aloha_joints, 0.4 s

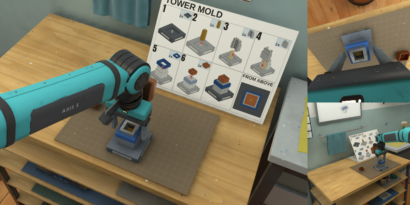R joints 16 -6 114 0 72 -18, 566 -142 883, 0 0 -100, -3 100 0, 83. Camera 61 -431 1679, 60 26 -76, 44 -90 4
[0.275, -0.097, 1.984, 0.002, 1.252, -0.306, 0.75]

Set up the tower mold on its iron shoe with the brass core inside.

[0.201, -0.100, 1.909, 0.004, 1.325, -0.224, 0.75]
